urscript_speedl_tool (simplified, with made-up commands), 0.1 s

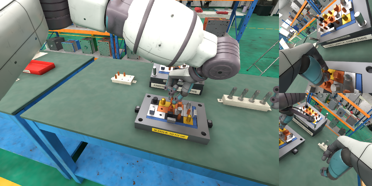R 416 254 256, 0 100 0, 11 0 99, 23, tips 21 37 153, 33 79 155, 9 80 155. L 142 352 421, -19 98 -5, 40 3 -92, 0, tips 22 -42 153, 25 -70 155, 8 -54 85. Base. Camera 426, 0 61 79, 100 0 0

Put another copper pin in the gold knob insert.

right: speedl(in_tool([0.000, 0.000, 0.000, 0.00, 0.00, 0.00]), a=5)
right: rq_move(206)
right: set_thumb([0.000, 0.000, 0.000])
right: set_index([0.000, 0.000, 0.000])
right: set_middle([0.000, 0.000, 0.000])
left: speedl(in_tool([0.005, 0.001, 0.019, 0.00, 0.00, 0.00]), a=5)
left: rq_move(255)
left: set_thumb([0.000, 0.000, 0.000])
left: set_index([0.000, 0.000, 0.000])
left: set_middle([0.000, 0.000, 0.000])
set_base([0.000, 0.000, 0.00])
